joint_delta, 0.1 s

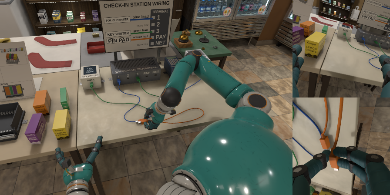R joints 122 39 -70 128 -103 96 141, 397 29 59, 40 8 -91, -82 46 -32, 6, tips 0 -25 150, 12 -5 138, -12 0 140. L joints -8 53 46 141 -90 32 -92, 433 330 139, 87 -48 -11, -45 -87 21, 126, tips 0 75 145, 12 -74 147, -12 -74 147. Torso joints 373. Base. Camera 7 422 721, 53 -52 -67, -68 -73 3

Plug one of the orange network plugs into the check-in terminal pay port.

R474565535505507469484494t500515496i500492495m500488493 L500502499502495499506500
